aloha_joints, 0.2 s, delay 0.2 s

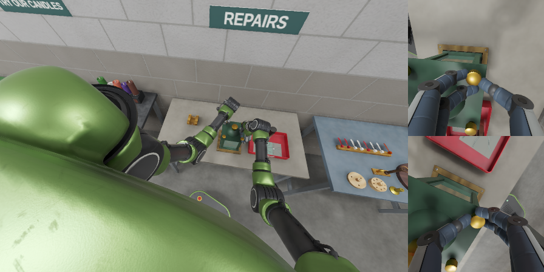R joints -25 23 71 20 -63 146, 593 47 200, -5 -4 -100, -57 -82 6, 10, tips 0 -15 143, 12 7 143, -12 17 146. L joints -4 23 72 -17 -62 -151, 659 208 201, -6 -2 -100, 93 37 -7, 6, tips 0 13 143, 12 -20 148, -12 -2 143. Torso joints 831. Base. Camera 93 36 1018, 40 26 -88, 54 -84 0
[-0.065, 0.393, 1.261, -0.291, -1.082, -2.637, 0.05, 0.000, 0.013, 0.143, 0.012, -0.020, 0.148, -0.012, -0.002, 0.143, -0.429, 0.401, 1.243, 0.355, -1.101, 2.544, 0.08, 0.000, -0.015, 0.143, 0.012, 0.007, 0.143, -0.012, 0.017, 0.146, 0.831, 0.000, 0.000, 0.000]

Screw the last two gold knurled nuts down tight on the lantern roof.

[-0.060, 0.382, 1.276, -0.285, -1.086, -2.659, 0.06, 0.000, 0.014, 0.143, 0.012, -0.021, 0.147, -0.012, -0.003, 0.143, -0.433, 0.393, 1.254, 0.353, -1.109, 2.530, 0.09, 0.000, -0.016, 0.143, 0.012, 0.010, 0.144, -0.012, 0.019, 0.147, 0.831, 0.000, 0.000, 0.000]
